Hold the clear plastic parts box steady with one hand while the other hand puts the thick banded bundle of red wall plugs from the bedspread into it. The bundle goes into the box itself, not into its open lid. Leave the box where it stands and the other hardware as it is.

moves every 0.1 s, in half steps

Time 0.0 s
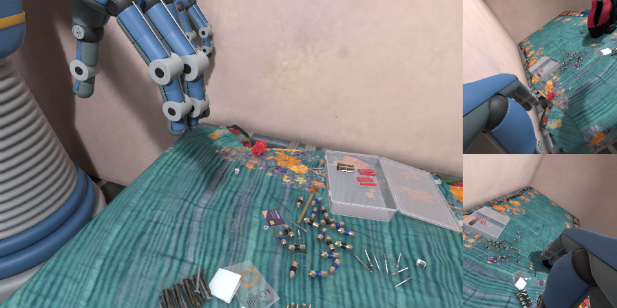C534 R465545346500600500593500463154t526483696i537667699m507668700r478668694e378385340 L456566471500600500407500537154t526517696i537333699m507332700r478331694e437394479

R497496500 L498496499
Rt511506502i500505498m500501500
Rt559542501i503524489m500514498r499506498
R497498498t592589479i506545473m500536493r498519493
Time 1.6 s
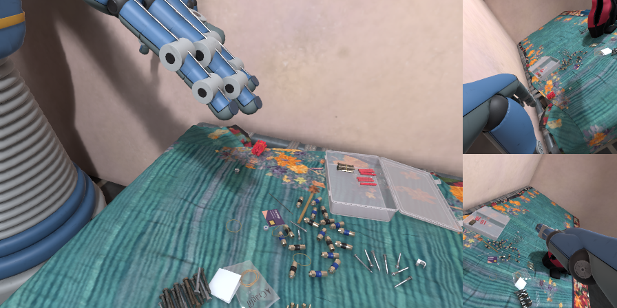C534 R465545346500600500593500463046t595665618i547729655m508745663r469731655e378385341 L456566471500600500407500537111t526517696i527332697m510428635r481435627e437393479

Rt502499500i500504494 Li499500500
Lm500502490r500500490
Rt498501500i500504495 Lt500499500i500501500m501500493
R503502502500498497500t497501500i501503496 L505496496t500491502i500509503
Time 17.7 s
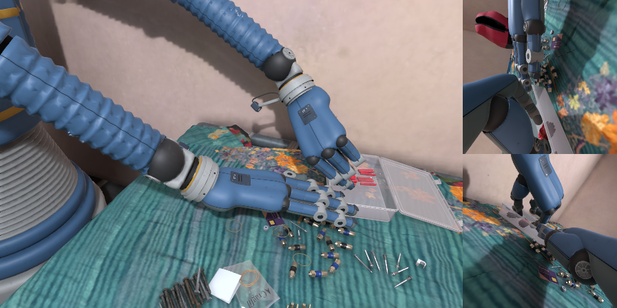C534 R525637368536593500593464499046t592665618i547729654m508745663r469731655e392512343 L570618399570572501504495600021t527458698i528392700m511430619r482435606e440508460

hold
Ri499498502
L492492504
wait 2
Ri500497503 L491484503
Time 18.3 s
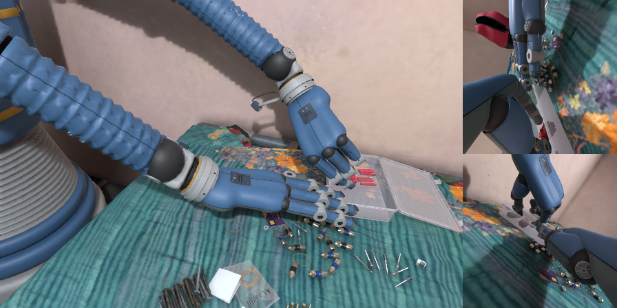C534 R525637368536593500593464499046t592665618i546729654m508745663r469731655e392512343 L570617399570572501504495600021t527458698i528392700m511430619r482435606e440508460

L491474503
L492456501
L491442503t500503500i499498500
L487424505t500511499i498489499
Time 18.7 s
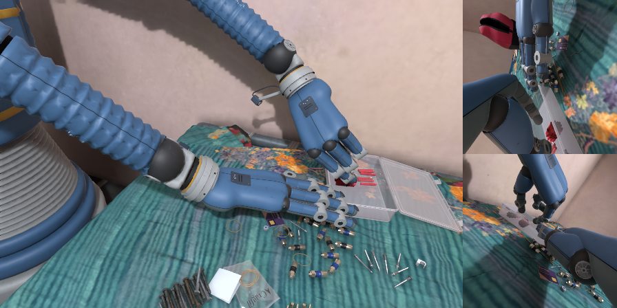C534 R525637368535593500593465499046t592665618i547729654m508745663r469731655e392512343 L570611399570571501504495600023t526460698i528391700m511430619r482435606e440502458

L478412507t500515499i498485499
R495492497 L457410509t500511500
R495486497 L436416511
R497472498i499497504 L415424514i500499500
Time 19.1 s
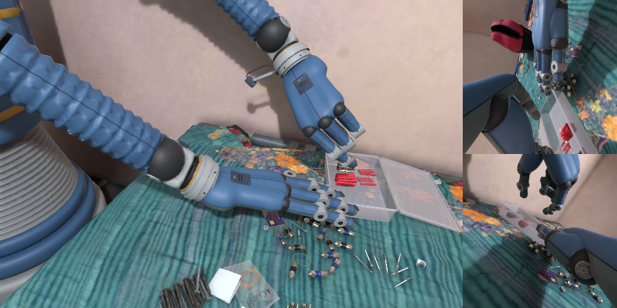C534 R525636368535594500594465499045t592665618i547728655m508745663r469731655e392511343 L564598400571571500504495600043t526473698i526377700m511430619r482435606e438483455

R497458498 L404432518
R492440497i499499502 L403440517
R483428493i500502498 L411450516
R463424484i501502497 L428462513e476442488
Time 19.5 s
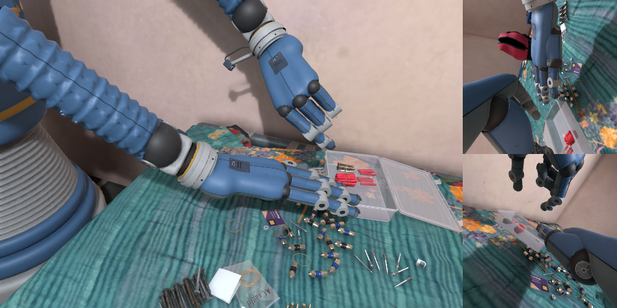C534 R524627368535594499594465499045t592665618i546728656m508745663r469731655e393503341 L550589403571570500504496600043t527473698i526377700m511430619r482435606e431463450

R440430475499500502500i501502497 L445472508502500504500e489458505
R422436468 L462482505e500478510
R415444465 Le506496512
R419454466
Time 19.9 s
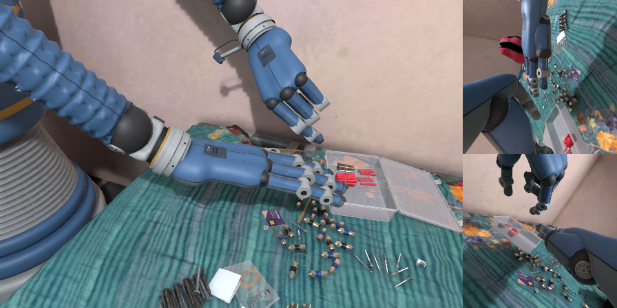C534 R512617363537593498593463498046t592665618i547729654m508745663r469731655e390488331 L545586404571571501504495600043t527473698i526377700m511430619r482435606e428455450

R430460471
R444470476
R458476483
R471482489
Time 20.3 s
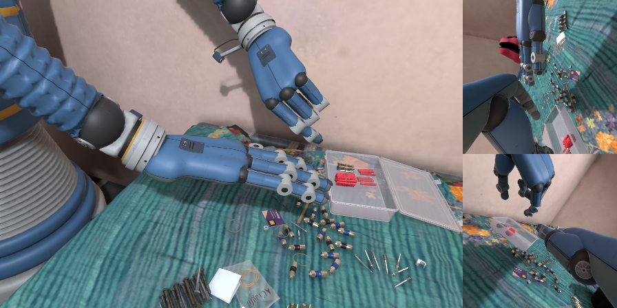C534 R504612359536593499593464499046t592665618i547729654m508745663r469731655e385480323 L545586404570571501504495600043t527473698i526377700m511430619r482435606e428455450

L497496500
hold
hold
hold
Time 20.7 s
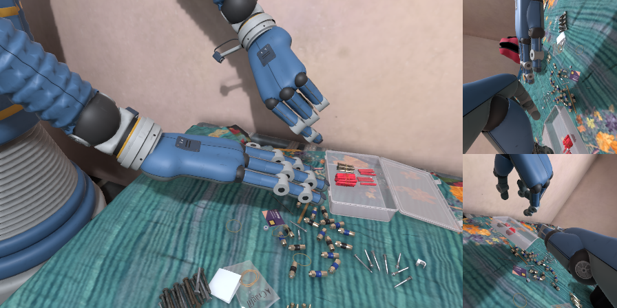C534 R502612358535594499594465499046t592665618i547729654m508745663r469731655e385478322 L545586404570571501504495600043t527473698i526377700m511430619r482435606e429455450

hold
hold
hold
hold
